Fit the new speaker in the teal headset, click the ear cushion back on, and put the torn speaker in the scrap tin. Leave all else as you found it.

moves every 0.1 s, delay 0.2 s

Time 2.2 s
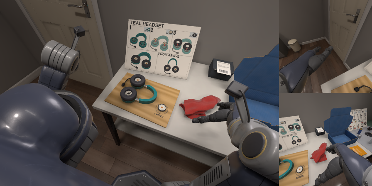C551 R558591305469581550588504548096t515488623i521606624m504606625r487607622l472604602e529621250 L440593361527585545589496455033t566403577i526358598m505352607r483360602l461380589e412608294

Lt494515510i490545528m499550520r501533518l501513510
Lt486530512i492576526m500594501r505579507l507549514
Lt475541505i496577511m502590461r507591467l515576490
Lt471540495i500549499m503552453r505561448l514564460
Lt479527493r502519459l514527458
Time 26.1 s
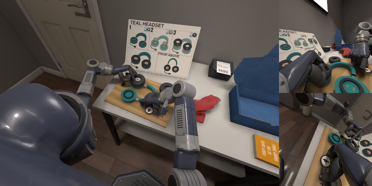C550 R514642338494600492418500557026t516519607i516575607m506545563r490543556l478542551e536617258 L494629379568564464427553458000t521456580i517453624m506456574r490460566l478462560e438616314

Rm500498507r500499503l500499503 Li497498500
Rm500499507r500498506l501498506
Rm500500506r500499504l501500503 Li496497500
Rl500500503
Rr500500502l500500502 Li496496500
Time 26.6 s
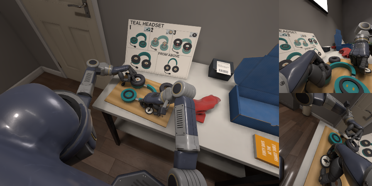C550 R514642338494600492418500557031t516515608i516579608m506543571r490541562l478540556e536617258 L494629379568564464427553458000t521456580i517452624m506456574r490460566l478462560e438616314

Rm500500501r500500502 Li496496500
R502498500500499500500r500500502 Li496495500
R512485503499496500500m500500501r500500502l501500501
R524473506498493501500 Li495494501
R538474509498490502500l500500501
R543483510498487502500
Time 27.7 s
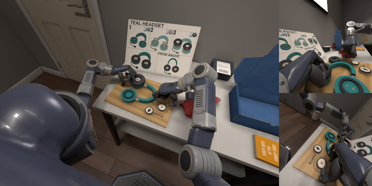C550 R531631342494599487409500541031t516515608i516579608m506543574r490540566l478540559e545606271 L494629379568564463427553458000t521456580i517451625m506456574r490460566l478462560e438616314

R499515501e496502497
R498526501500501500500
R498523500 Li495492501
R500514500
R500510500
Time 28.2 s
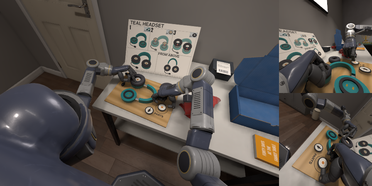C550 R530639342494599487409500542031t516515608i516579608m506543574r490540566l478540559e544608270 L494629379568564463427553458000t521456580i517450625m506456574r490460566l478462560e438616314

R501509499
R501505499
hold
hold
Rt501503499i501496499
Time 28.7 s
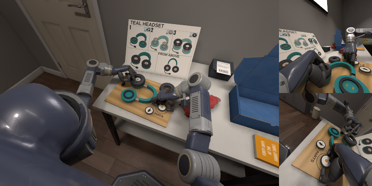C550 R530643342494599487409500542031t516515608i516579608m506543574r490540566l478540559e544609269 L494629379568564464427553458000t521456580i517450625m506456574r490460566l478462560e438616314

Rt501511499i501488499
Rt500502500i500497500m500500499r500500499
R500500499t500506498i501494498m500500497r500500497l501500498
Rt501510497i502490496
Rt501511497i502490496m500500497r500500497l501500497
Rt501511497i502489496m500500497r500500497 Li495495500
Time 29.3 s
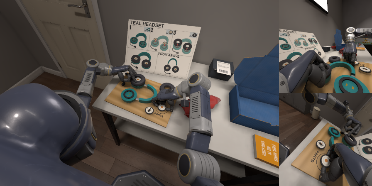C550 R530643342494599487409500542025t516519607i516574608m506543572r490540564l479540558e544609269 L494629379568564464427553458000t521456580i516448626m506456574r490460566l478462560e438616314

Rm500500497r500500497l501500498
Rm500500497r500500497l500500498
Rm500500497r500500497l500500498 Li496495500
hold
Rm500500497r500501498l500501498 Li496496500
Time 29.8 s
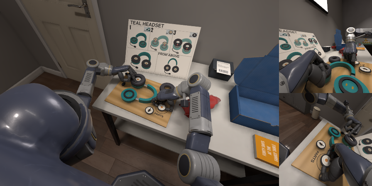C551 R530643342494599487409500542023t517520606i517574607m506543568r490540561l479540555e544609269 L494629379568564464427553458000t521456580i516449626m506456574r490460566l478462560e438616314

hold
hold
R501499499m500501498r500501499l500501498
Li496496500
hold
Rm500501499r499501499 Li496497500
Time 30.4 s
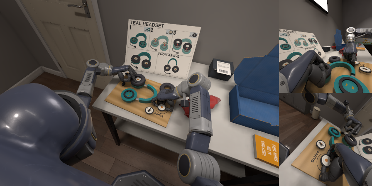C551 R530643342494599487409500542024t517520606i517574607m506544564r490541558l478541552e544609269 L494629379568564464427553458000t521456580i517449625m506456574r490460566l478462560e438616314

hold
R498489500
R495469501500501500500r500502499
R484464506501505500500
R467477513500511500500
R456489516500515500500 Li497497500
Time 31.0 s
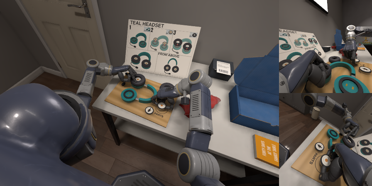C551 R529637343494599487410500543024t517520606i517574607m506545562r490542556l478542551e543608270 L494629379568564464427553458000t521456580i517449625m506456574r490460566l478462560e438616313

R453493518500516500500
R453495518500517500500
R453495518501517500500
R454496518501516500500
R457498517501516500500
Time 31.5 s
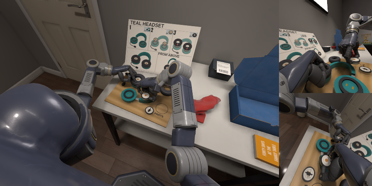C551 R507629352491599489425501566024t517520606i517574607m506545562r490543556l478541551e533604271 L494629379568564464427553458000t521456580i517449625m506456574r490460566l478462560e438616314

R467505513501513500500
R482515507
R494516502 Li497498500
R500508500
hold
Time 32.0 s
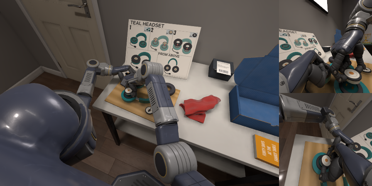C551 R487632360489599491442501582024t517520606i517574607m506545562r490543556l478541551e525599271 L494629379568564464427553458000t521456580i517449625m506456574r490460566l478462560e439616314

hold
R500500499
R501501500
R502504501
R502505502500500501500
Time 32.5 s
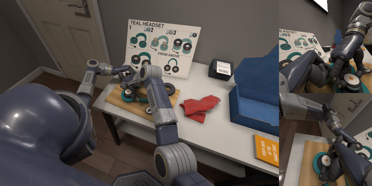C551 R487634360489599492442500581024t517520606i517574607m506545562r490543556l478541551e525599271 L494629379568564464427553457000t521456580i517449625m506456574r490460566l478462560e438616314

R501505501
R501504500
R500504499
Rt500505499i500494499
R500501499t500501500i500499500
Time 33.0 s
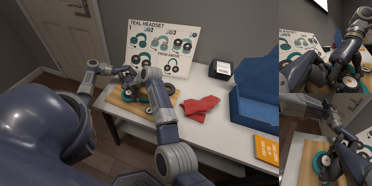C551 R487636361488599492442500581024t517520606i517574607m506545562r490543556l478541551e526599271 L494629379568564464427553457000t521456580i517449625m506456574r490460566l478462560e438616313

Rt498499500i500501500
Rt498498501i500503500
hold
Li497498500
Rt499498501
hold
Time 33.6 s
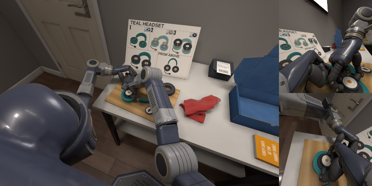C551 R487636361488599492442500581028t515518607i516577607m506545562r490543556l478541551e526599271 L494629379568564464427553457000t521456580i517449625m506456574r490460566l478462560e438616314

R501497498t500498501
R501490498
R500487499t501501499i500495500m500498512r500497510l501498509e495495501
R500491500501501499500
R500496499i500495500
R501498499500500500500i501495500 Li498499500
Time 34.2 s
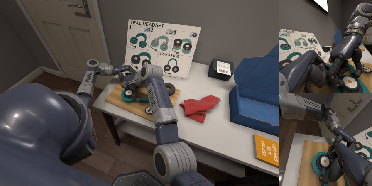C551 R487633361489599493442500582026t516518607i516574608m506543572r490541563l479539557e524598271 L494629379568564464427553457000t521456580i517449625m506456574r490460566l478462560e438616313

Ri501495500r500500501
Rt500504499i500498499
Rt501503500i500498500
Rt501504500
Rt501505501
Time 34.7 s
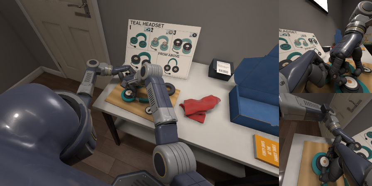C551 R487632361489599492442500582021t516520606i517568607m506543574r490540566l479539560e524598271 L494629379568564464427553457000t521456580i517449625m506456574r490460566l478462560e438616313

hold
R500502499t500505498i501495498m500500499r500500499l500500499
R500506500t500500499i500499500m500501500r500499500l500499500 Li498500499
R501509500499500500500t501504498i501495498m500500498r500500498l500500499
R501509499t500500501i499503501m500500501r500500501l500500501
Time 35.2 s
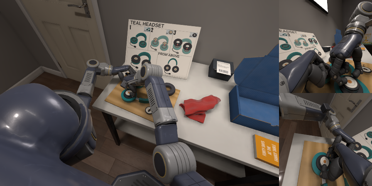C551 R487633361489599492442500582012t517527606i518565607m506543574r490540566l479539559e525599271 L494629379568564464427553457000t521456580i517449625m506456574r490460566l478462560e438616313

R501509499t500500501 Li498499500
R500511498i499505502r500500501
R500513498t500499502
Rt499498503i499506503
R500510498 Li498500499
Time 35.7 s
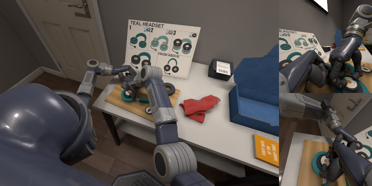C550 R487635362488599493443499582012t518527604i518565606m506543574r490540566l479539560e525599272 L494629380568564464427553457000t521456580i517449625m506456574r490460566l478462560e438616314

R500505498i499506504
R500500498t499498504
R500496498t499497503i499505503
R500495498t498488502i498514501
Rt497485502i498514499
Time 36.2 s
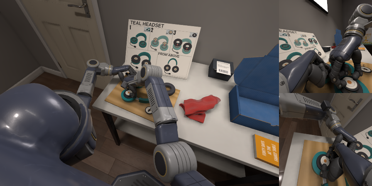C550 R487634361489599492443500582014t517527607i517569609m506543574r490540566l479539560e525598272 L494629379568564464427553458000t521456580i517450625m506456574r490460566l478462560e438616314

Rt498491500i499506498 Li498499500
Rt500498498i500499498
R501502499
R501505499
R500507499
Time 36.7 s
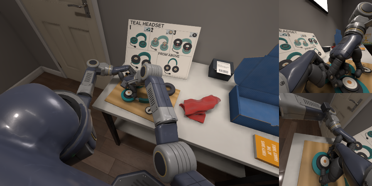C551 R487634361489599492442500582031t515515608i516579607m506543574r490540566l479539560e525598271 L494629379568564464427553458000t521456580i517449625m506456574r490460566l478462560e438616314

R500507500
hold
R501501499
hold
hold
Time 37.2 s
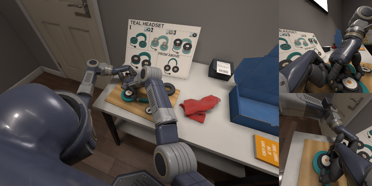C551 R487636361489599492443500582031t516515607i516579607m506543574r490540566l479539560e525599271 L494629379568564464427553458000t521456580i517449625m506456574r490460566l478462560e438616313

hold
Li498500499
Rt501508499i501491500
Rt500504500i500498500l500500499
R500500499t500504499i500496499m500500498r500500498l500500498
Rt500506499i501493498m500500497r500500497l501500497
Rt501508498i502490497m500500497r500500497
Rm500500497r500500497l501501497
Rt502510498i502489497m500500497r500500497
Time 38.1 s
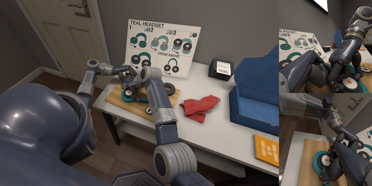C551 R487636361489599492443500582024t516521606i516575607m506543572r490540563l479539557e525599271 L494629379568564464427553458000t521456580i517450625m506456574r490460566l478462560e438616313

R500499499m500500497r500500497l500500498
R500498499m500500497r500500497l500500498 Li498499500
R500497499i501489497m500500497l500500498
R500497499t501509497m500500497r500501497l500501498
hold
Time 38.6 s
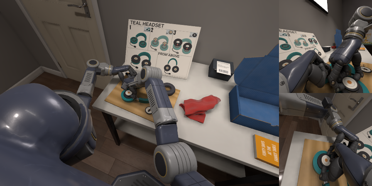C551 R487636361489599491442501582023t516521607i517575607m506544567r490540559l479540554e525599271 L494629379568564464427553458000t521456580i517449625m506456574r490460566l478462560e438616313

Ri501491498m500501497l500501498
hold
Rr499501499l500501499
Rt501505499i501495499r500501500 Li499500499
Rt500500501i500499500m500499501r500500501l500500501
Rt500498500i500501500r500499501
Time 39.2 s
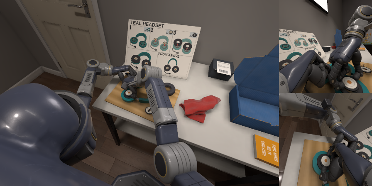C551 R487635361488599492442500582023t516521607i517574607m506544564r490541558l478541552e525599271 L494629379568564464427553457000t521456580i517450625m506456574r490460566l478462560e438616313

Rt499497500i499503500
Rt499496500i500504500
hold
Ri500502500
hold
R506491500500502501500t501499500m500500505r500500503l501498503
R517477502500505503500i500500501m500500506r500500504l500499502
R530472505499510506500m500500506l501498503 Li498499500
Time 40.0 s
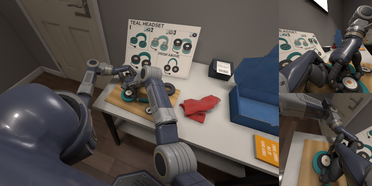C551 R487635361489599491443500582029t515517607i516578607m506544564r490541558l478541552e525599271 L494629379568564464427553457000t521456580i517450625m506456574r490460566l478462560e438616313

R540478507498513508500m500500505r500500502l501498503
R546484508497515508500m500500504r500500502
R548487509497516509500r500500502l500500502
R548491509498516509500r500500502
R548495509498516508500m500500501r500500502l500500501
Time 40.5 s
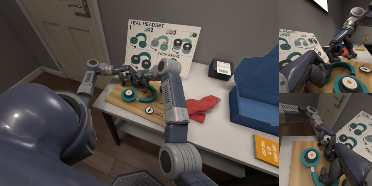C551 R506624365474596493463497593030t516516607i516578608m506543573r490540563l479538557e532601272 L494629379568564464427553457000t521456580i517449625m506456574r490460566l478462560e438616313

R548499508497516508500r500500502l500500502
R549503508497516509500
R549507508498516509500r500500501l500501501 Li499500499
R549508508498515508500e515498504
R538506506498512506500
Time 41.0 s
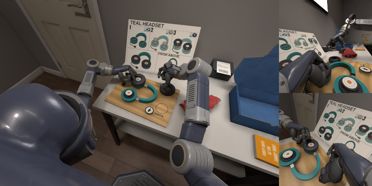C551 R533623370456590499494498600030t516516607i516578608m506543574r490540566l478538559e541602274 L494629379568564464427553458000t521456580i517449625m506456574r490460566l478462560e438616313

R517502503
hold
hold
Li498499500
R500500499
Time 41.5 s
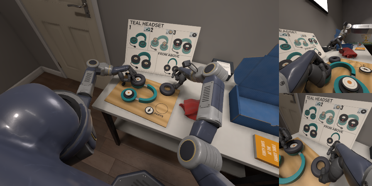C551 R545625373450587504508500600030t516516607i516578608m506543574r490540566l478539560e544601275 L494629379568564464427553458000t521456580i517450625m506456574r490460566l478462560e438616313

hold
Rt501498504i500503506m500500504
Rt502491512i501512514m499505522
Rt500482516i504521516m499529544
Rt497477511i506521509m500554543
Rt499482504i505510503m501552526 Li499500500
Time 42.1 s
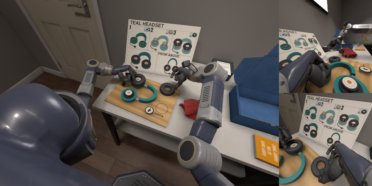C551 R545625373450587504508500600049t518507619i517592622m505549600r490540566l478539560e544601275 L494629379568564464427553458000t521456580i517449625m506456574r490460566l478462560e438616313

Rt500490500i504504500m502536506
Rt500496499i502503500m501516500 Li499501499
Li499502499
R500502499m500502500
R497512500500501501500 Li499502499
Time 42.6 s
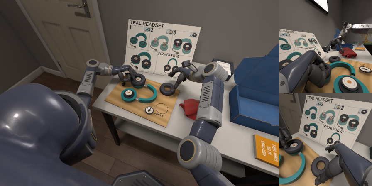C551 R545625373450587504508500600096t516488623i523606624m506605625r490540566l478539560e544601275 L494629379568564464427553458000t521456580i517449625m506456574r490460566l478462560e438616313

R495522501
R496522501
R498517501501500500500
R499516500
R500514499 Li499501499
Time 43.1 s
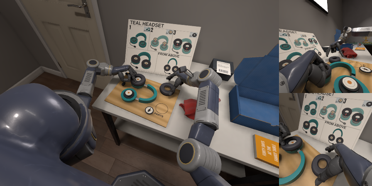C551 R543633374450586504508500600096t515488623i523604625m506606625r490540566l478539560e543603274 L494629379568564464427553457000t521456580i517450625m506456574r490460566l478462560e438616313

R501508499
hold
Li499500499
Rt500508502i500496501m500496500
Rt500515502i500488501m500488500
Rt500514501m500488500
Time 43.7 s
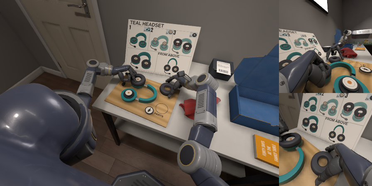C551 R544638374450586504508500600096t515488623i523604625m506606625r490540566l478539560e544604273 L494629379568564464427553457000t521456580i517450625m506456574r490460566l478462560e438616313

Rt500500501i500499500m500488500
R500500499t500506503m500497500
Rt500525504i499490502m500489500r500500498l501500498 Li499500499
Rt501545500i499480502m500481499r500500497 Li499499499
Rt502547497i499477502m500477498l501500497
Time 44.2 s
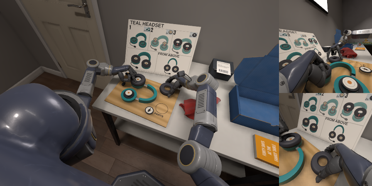C551 R544638374450586504508500600087t515495625i523598626m506596625r490540566l478539560e544604273 L494629379568564464427553457000t521456580i517450625m506456574r490460566l478462560e438616313

Rt502545495i499477500m499475497r500500497
Ri498477500r500500497l501500498
Ri498478500m499476496r500500497l500500498
Ri499479500r500500497l500500498 Li499499500
hold
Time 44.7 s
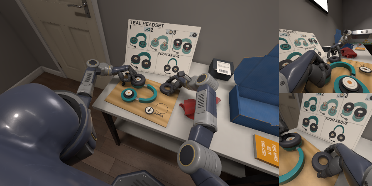C551 R543638374450586504508500600070t515507627i523592627m506592626r490540561l479539556e544604273 L494629379568564464427553457000t521456580i517450625m506456574r490460566l478462560e438616313

R500496499t502538492i500478499m500477496r500501497l500501498
R500476499 Li499498500
R499455498499500500500
R496446495495502501500t503539492r499501499l500501498
R494447491490504502500
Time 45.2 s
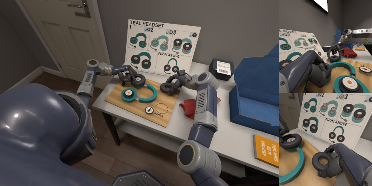C551 R543631374450586505509500600065t515509626i523588627m507588625r490541557l479540553e543602274 L494629379568564464427553457000t521456580i517450625m506456574r490460566l478462560e438616313

R493448489488504502500e495470517
R493448488487504502500m498480496r500501499l500501499
R492448488487505502500
R492449488486505502500
R490456488485505502500
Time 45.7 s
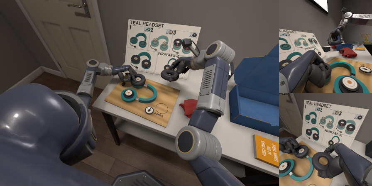C551 R540602368447584492516519597064t515509626i523588627m507588625r490542556l478542551e541587282 L494629379568564464427553458000t521456580i517450625m506456574r490460566l478462560e438616313

R489466488485506502500 Li499498500
R489482490494509501500
R491496492504512499500
R492505493509513498500 Li498497500
R493508494511514498500
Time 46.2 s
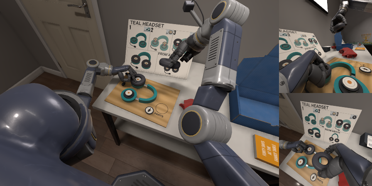C551 R534584362442580485529537588064t515509626i523588627m507588625r490542556l478542550e537579284 L494629379568564464427553457000t521456580i517450625m506456574r490460566l478462560e438616313

R492512494512514498500
R492516494512514497500
R492519494511514497500
R491521495511514498500
R490523495511514498500
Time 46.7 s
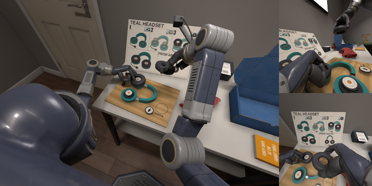C551 R530591361447583518554517583064t515509626i523588627m507588625r490542556l478542550e528599272 L494629379568564464427553458000t521456580i517449625m506456574r490460566l478462560e438616313

R490523495511514497500
R489522496511514497500
R488521496512515498500e494523468
R488520496512515498500
R487518496511514498500
